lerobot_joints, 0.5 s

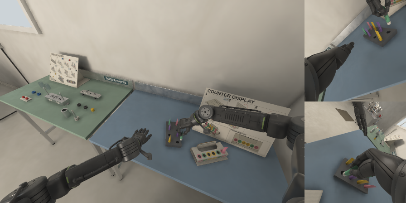R joints 71 66 -96 96 110 -41 -53, 481 -269 121, -2 -2 -100, 39 92 -2, 2, tips 13 31 104, 20 44 105, 5 46 105, -8 34 52, -17 33 47. L joints 44 22 -75 108 14 -72 55, 463 -41 113, 8 -3 -100, -90 43 -9, 25, tips 46 -87 62, 23 -121 81, 4 -129 86, -15 -122 82, -33 -103 71. Torso joints 862. Base. Camera 138 -20 691, 74 -17 -65, -22 -98 0
{"right_j1.pos": 70.6, "right_j2.pos": 65.7, "right_j3.pos": -96.0, "right_j4.pos": 95.6, "right_j5.pos": 109.5, "right_j6.pos": -40.9, "right_j7.pos": -52.7, "right_grip.pos": 2, "right_thumb_x.pos": 13.0, "right_thumb_y.pos": 31.0, "right_thumb_z.pos": 104.0, "right_index_x.pos": 20.3, "right_index_y.pos": 44.3, "right_index_z.pos": 105.2, "right_middle_x.pos": 4.7, "right_middle_y.pos": 46.4, "right_middle_z.pos": 105.0, "right_ring_x.pos": -8.3, "right_ring_y.pos": 33.7, "right_ring_z.pos": 52.1, "right_little_x.pos": -17.5, "right_little_y.pos": 33.2, "right_little_z.pos": 47.2, "left_j1.pos": 43.7, "left_j2.pos": 22.0, "left_j3.pos": -75.1, "left_j4.pos": 108.1, "left_j5.pos": 14.0, "left_j6.pos": -71.8, "left_j7.pos": 55.2, "left_grip.pos": 31, "left_thumb_x.pos": 46.2, "left_thumb_y.pos": -87.4, "left_thumb_z.pos": 62.0, "left_index_x.pos": 22.5, "left_index_y.pos": -120.5, "left_index_z.pos": 81.2, "left_middle_x.pos": 3.9, "left_middle_y.pos": -129.1, "left_middle_z.pos": 85.5, "left_ring_x.pos": -14.6, "left_ring_y.pos": -121.9, "left_ring_z.pos": 81.7, "left_little_x.pos": -33.4, "left_little_y.pos": -103.4, "left_little_z.pos": 71.2, "t1.pos": 861.6, "forward.pos": 0.0, "left.pos": 0.0, "turn_left.pos": 0.0}

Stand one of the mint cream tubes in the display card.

{"right_j1.pos": 76.1, "right_j2.pos": 81.6, "right_j3.pos": -98.7, "right_j4.pos": 109.2, "right_j5.pos": 87.0, "right_j6.pos": -43.4, "right_j7.pos": -7.4, "right_grip.pos": 0, "right_thumb_x.pos": 14.0, "right_thumb_y.pos": 44.0, "right_thumb_z.pos": 99.0, "right_index_x.pos": 18.7, "right_index_y.pos": 37.8, "right_index_z.pos": 102.7, "right_middle_x.pos": 4.6, "right_middle_y.pos": 40.8, "right_middle_z.pos": 102.5, "right_ring_x.pos": -8.2, "right_ring_y.pos": 33.7, "right_ring_z.pos": 48.9, "right_little_x.pos": -17.8, "right_little_y.pos": 33.2, "right_little_z.pos": 44.2, "left_j1.pos": 43.7, "left_j2.pos": 22.0, "left_j3.pos": -75.1, "left_j4.pos": 108.0, "left_j5.pos": 14.1, "left_j6.pos": -71.7, "left_j7.pos": 55.2, "left_grip.pos": 31, "left_thumb_x.pos": 46.3, "left_thumb_y.pos": -87.4, "left_thumb_z.pos": 62.0, "left_index_x.pos": 22.5, "left_index_y.pos": -120.6, "left_index_z.pos": 81.0, "left_middle_x.pos": 4.1, "left_middle_y.pos": -129.1, "left_middle_z.pos": 85.3, "left_ring_x.pos": -14.5, "left_ring_y.pos": -121.9, "left_ring_z.pos": 81.7, "left_little_x.pos": -33.5, "left_little_y.pos": -103.7, "left_little_z.pos": 71.0, "t1.pos": 861.6, "forward.pos": 0.1, "left.pos": 0.1, "turn_left.pos": 0.0}
